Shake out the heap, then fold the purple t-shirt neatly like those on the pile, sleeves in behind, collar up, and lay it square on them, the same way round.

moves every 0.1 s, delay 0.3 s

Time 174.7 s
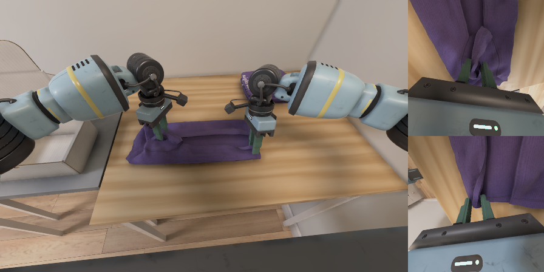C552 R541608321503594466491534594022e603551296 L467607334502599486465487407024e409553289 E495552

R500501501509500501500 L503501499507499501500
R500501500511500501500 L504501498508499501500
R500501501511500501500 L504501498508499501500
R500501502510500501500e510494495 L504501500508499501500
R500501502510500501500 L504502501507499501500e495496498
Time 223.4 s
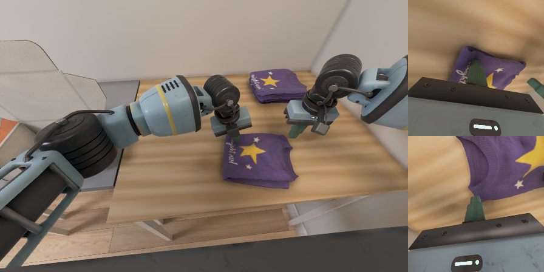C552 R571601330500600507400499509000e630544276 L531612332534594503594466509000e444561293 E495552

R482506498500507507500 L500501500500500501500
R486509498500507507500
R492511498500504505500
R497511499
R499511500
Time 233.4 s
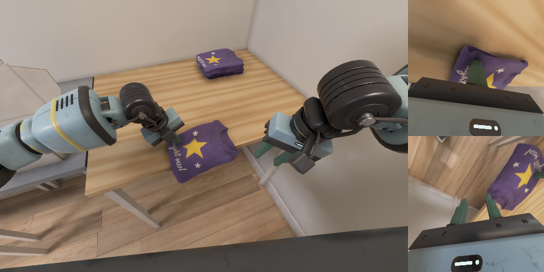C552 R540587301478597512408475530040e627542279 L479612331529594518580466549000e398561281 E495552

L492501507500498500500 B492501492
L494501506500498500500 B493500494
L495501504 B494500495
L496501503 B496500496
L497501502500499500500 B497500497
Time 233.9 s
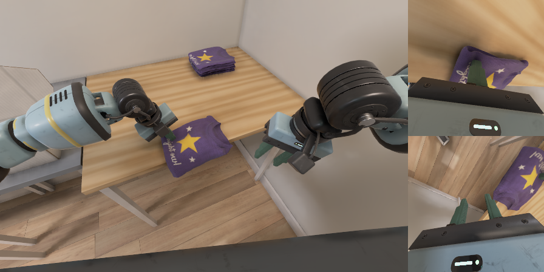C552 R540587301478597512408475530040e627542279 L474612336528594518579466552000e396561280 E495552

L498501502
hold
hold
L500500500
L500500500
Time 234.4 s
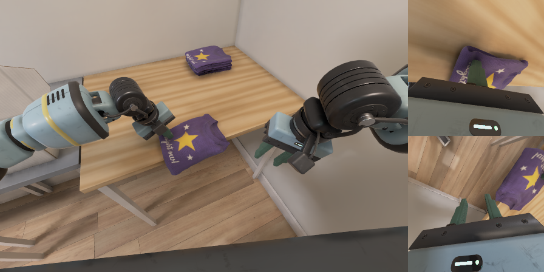C552 R540587301478597512408475530040e627542279 L472612337528594519578466553000e395561280 E495552

hold
R498501499499500501500
R494502497498501503500
R490504496497502505500
R487505494496502506500
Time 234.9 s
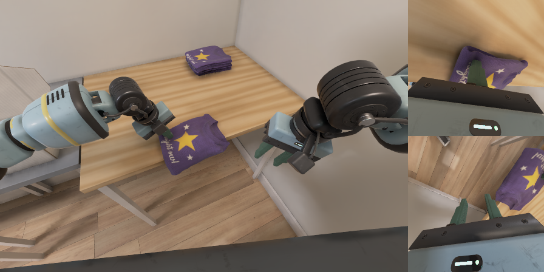C552 R540587301478597512408475530040e627542279 L472612337528594519578466553000e395561280 E495552

R485505493495503507500e498502502
R481505491493504509500e498502502
R478505489492504511500e499505501
R476505487491505512500e499508501
R474505486489506513500e498508502
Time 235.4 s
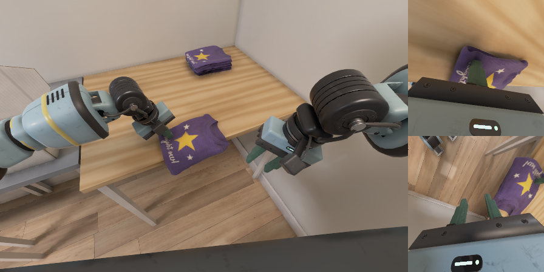C552 R533589298468595505412468537040e626544279 L472612337528594519578466553000e395561280 E495552

R471503485487507515500e497508502
R470501484486509516500e497510501
R470499484484510516500e497511501
R469497484482510516500e497512502
R469495486481511517500e496512502
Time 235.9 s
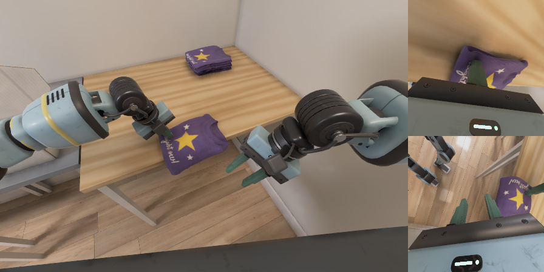C552 R518592291445583492427457554040e625547281 L472612337528594519578466553000e395561280 E495552

R470492488479513518500e497513500
R471490490478514517500e496513501
R473489492476514517500e495514501
R475488496475515517500e496515500
R478487500474517517500e496516499
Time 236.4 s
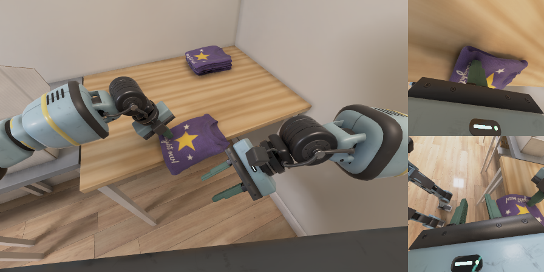C552 R503590283422560482452462579040e623554282 L472612337528594519578466553000e395561280 E495552

R481488504473517517500e495516499
R485490508472517517500
R489492512472518516500
R492495515472518516500
R496497518473518515500e495518496
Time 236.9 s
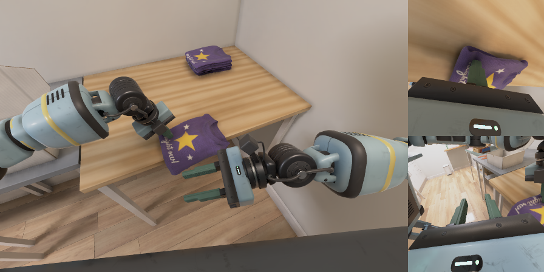C552 R489583283402519490490501599040e620562282 L472612337528594519578466553000e395561280 E495552

R501502520472519514500e495513498
R505506521473519514500e495513498
R508511521474519514500e495516496
R511514520475519513500e495516495
R514517519476519512500e495515495
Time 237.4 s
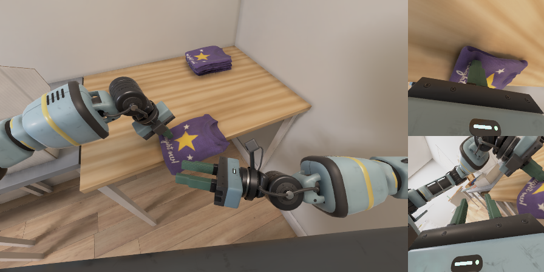C552 R487582292403493521515553583040e617571281 L472612337528594519578466553000e395561280 E495552

R517520517478519511500e495514495
R519522515479519510500e496514494
R520523512481518509500e496513494
R521524509483517509500e496512495
R522524506484517508500e496512495
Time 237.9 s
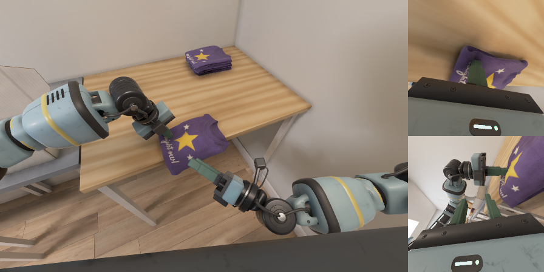C552 R495591302419490558521587544040e615579278 L472612337528594519578466553000e395561280 E495552

R522523504486516507500e496511494
R521522502488515506500e496510495
R520521500489514505500e496509495
R518519499490512504500e497508495
R516517498492511503500e497507496
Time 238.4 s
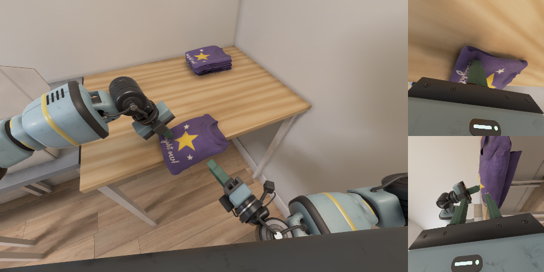C552 R507604305442501582514598510040e613585275 L472612337528594519578466553000e395561280 E495552

R515514497493510503500e497506497
R513511497495508502500e498505497
R510509498496506502500e499504497
R507507498497505501500e499503498
R505504499498503501500e499502499
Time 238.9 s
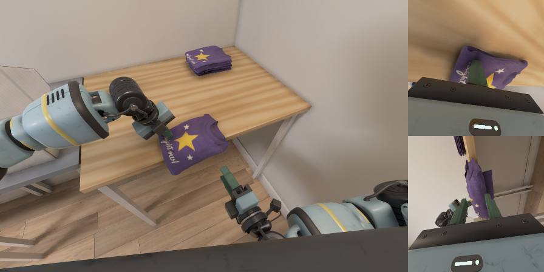C552 R516613304460511591507599491040e611589272 L472612337528594519578466553000e395561280 E495552

R502502499
hold
R500500500
hold
hold
R498501502501501500514
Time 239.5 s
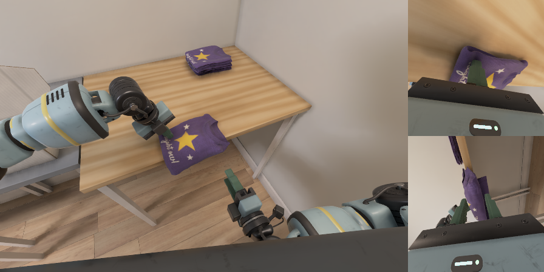C552 R519615303465514593505599487040e611590271 L472612337528594519578466553000e395561280 E495552

R496502505503501501527
R495503507504500501500
R494504509503500501525
R493503511503500501500
R492503511503500501514
R492503512503500501500
R492504513504500501514
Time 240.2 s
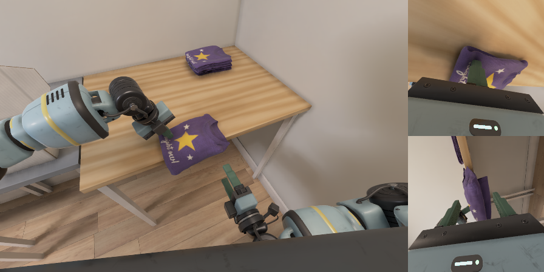C552 R517617306466509594503600492080e609592272 L472612337528594519578466553000e395561280 E495552

R493502514504500501500e491499507
R493501515503500501500
R493501516
R493501517
R492499520
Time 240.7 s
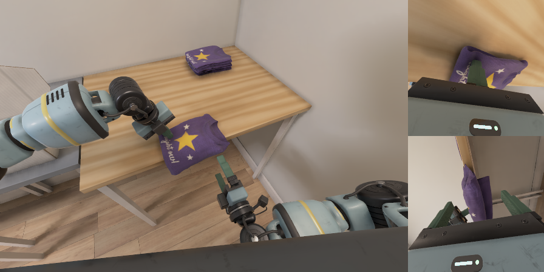C552 R513618313466502594501600499108e604593274 L472612337528594519578466553000e395561280 E495552

R491500522
R491500523e491495510
R491500522e491495511
R491500521e491496509
R492501520e492497507
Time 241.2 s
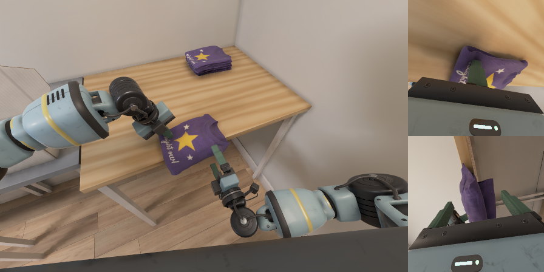C552 R509618322466500594501600500108e600593278 L472612337528594519578466553000e395561280 E495552

R494500518e493497506
R495501514e495498505
R497500508
hold
hold
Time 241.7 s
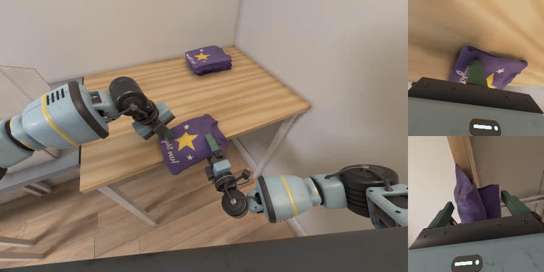C552 R504619335466500594501600500108e595590283 L472612337528594519578466553000e395561280 E495552

hold
R499500503500500501500
R498500506
R497500507
R498500506500499500497
hold
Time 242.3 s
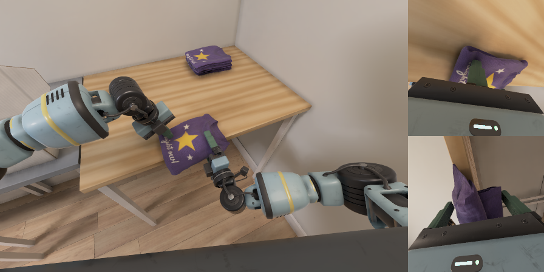C552 R503618337466500594501600500108e594590283 L472612337528594519578466553000e395561280 E495552

R500499500500500500495
R500498499
R500498498500500500497
R501498498
R502498497
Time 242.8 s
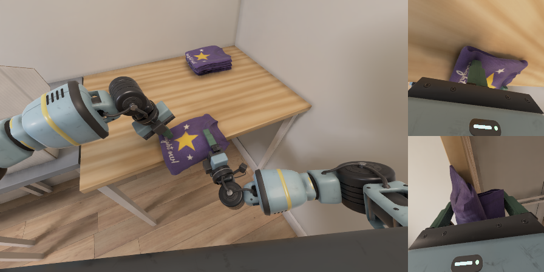C552 R502618340465500594500600500101e593590284 L472612337528594519578466553000e395561280 E495552

R502498497
R502498496500500500495
R502499494
R503499493
R503499493
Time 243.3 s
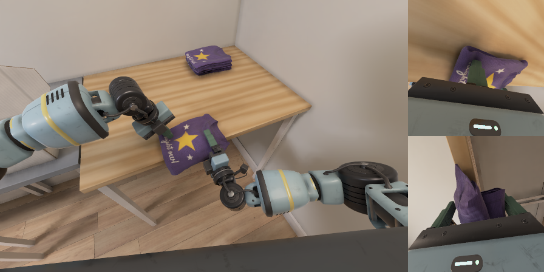C552 R503617338465500594500600500098e594589284 L472612337528594519578466553000e395561280 E495552

R503498494500500500494
R503498494
R503498494500500500495
R502498494e502498500
R502498494500500500496e502497500
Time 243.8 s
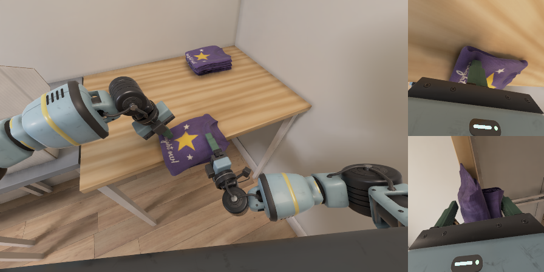C552 R504616335465500594500600500087e596590282 L472612337528594519578466553000e395561280 E495552

R503497494e503499499
R503497494500500500494e503500499
R502497495
R501497496501500500495
R501497496
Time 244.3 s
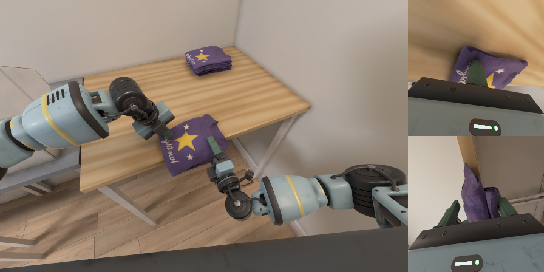C552 R506615332465500594500600500078e598590282 L472612337528594519578466553000e395561280 E495552

R502497496500500500494
R502497498
R501497499500500500494
R500496499
R500496500500500500495
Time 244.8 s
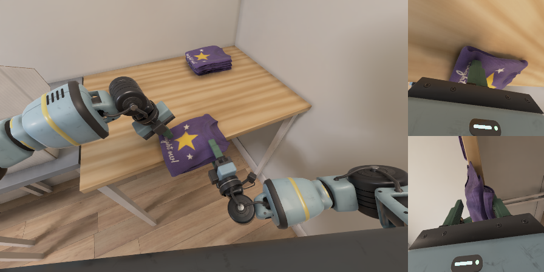C552 R507613329465500594500600500061e600589281 L472612337528594519578466553000e395561280 E495552

R500496500
R500496500500500500494
R500497500
R500498500
hold
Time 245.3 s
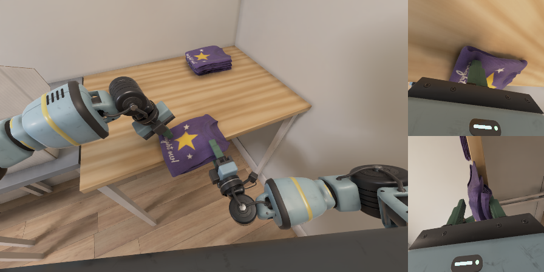C552 R507611328465500594500600500050e600589281 L472612337528594519578466553000e395561280 E495552

hold
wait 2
R499500501500500500495
R499501502500500500491
R499502502
R500502502500500500495
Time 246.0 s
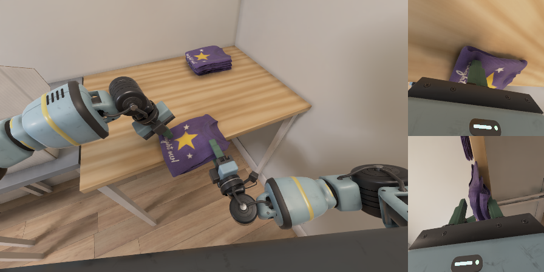C552 R507610328465500594500600500044e601588281 L472612337528594519578466553000e395561280 E495552

R500502502
R500502502500500500492
R500502501
R500502500500500500494
R500502500
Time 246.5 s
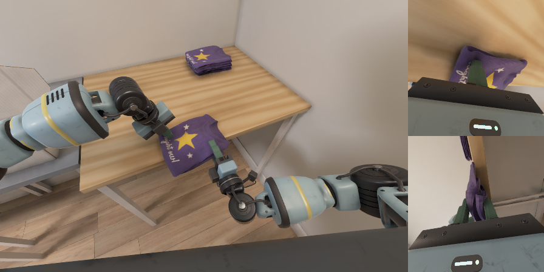C552 R507611329465500594500600500023e600589282 L472612337528594519578466553000e395561280 E495552

R500502500500500500494
R500502500
R500502500500500500495
R500503500
R500503500500500500495
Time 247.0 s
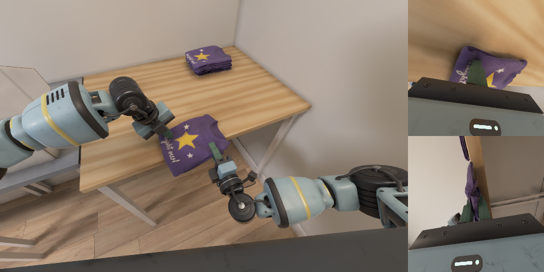C552 R507612329465500594500600500012e600589281 L472612337528594519578466553000e395561280 E495552

R500503500499500500495
R500503500
hold
hold
hold
hold
